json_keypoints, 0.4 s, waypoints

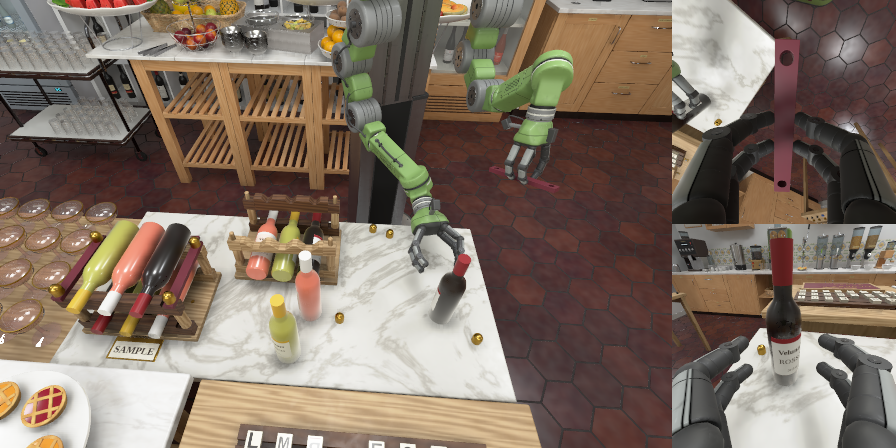R 599 -223 130, 94 -22 -24, -23 -97 0, 77, tips 18 -47 146, 18 46 147, -18 47 147, -18 -46 146. L 497 67 243, 26 -8 -96, -17 98 -13, 19, tips 18 18 145, 18 -17 145, -18 -18 145, -18 18 145. Base. Camera 979 -653 809, -64 25 -73, 36 93 0
{"right": {"points": [485.2, -196.4, 158.7, 609.8, -176.1, 129.8, 587.3, -270.6, 129.8], "thumb": [18.3, -46.6, 146.5], "index": [18.4, 46.5, 146.6], "middle": [-18.4, 47.1, 146.9], "ring": [-18.4, -46.5, 146.3]}, "left": {"points": [465.7, 76.6, 358.3, 493.8, 86.2, 240.4, 500.5, 48.1, 245.4], "thumb": [18.4, 17.6, 144.6], "index": [18.4, -17.3, 144.8], "middle": [-18.4, -17.9, 144.8], "ring": [-18.4, 17.7, 144.7]}, "base": [0.0, 0.0, 0.000]}

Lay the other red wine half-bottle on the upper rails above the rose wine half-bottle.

{"right": {"points": [493.0, -199.0, 157.0, 617.6, -178.6, 128.1, 595.0, -273.4, 128.0], "thumb": [18.3, -46.7, 146.4], "index": [18.4, 46.8, 146.6], "middle": [-18.4, 47.4, 146.9], "ring": [-18.4, -46.1, 146.3]}, "left": {"points": [465.7, 76.6, 358.4, 495.1, 79.1, 241.5, 499.3, 55.3, 244.6], "thumb": [18.4, 15.3, 143.3], "index": [18.4, -14.3, 142.8], "middle": [-18.4, -15.4, 144.0], "ring": [-18.4, 15.7, 144.0]}}
